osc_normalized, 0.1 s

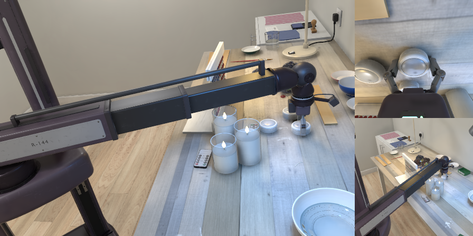R 419 842 10, 0 0 -100, 70 -71 0, 60. Camera 968 100 600, -77 41 -48, 54 82 -17

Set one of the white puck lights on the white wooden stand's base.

[0.000, 0.000, 0.000, 0.000, 0.000, 0.000, -0.44]
